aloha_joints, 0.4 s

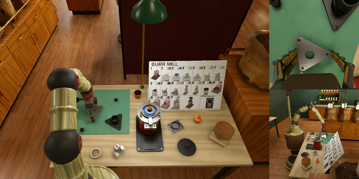R joints 20 21 37 88 0 34 91, 557 -195 12, 0 0 -100, -93 36 0, 116. Torso joints 144. Base. Camera -230 -119 1084, 59 -31 -75, -47 -88 -1
[0.355, 0.361, 0.643, 1.535, 0.001, 0.602, 1.586, 0.88, 0.144, 0.000, 0.000, 0.000]

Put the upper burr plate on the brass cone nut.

[0.358, 0.347, 0.638, 1.542, 0.001, 0.613, 1.583, 0.80, 0.144, 0.000, 0.000, 0.000]
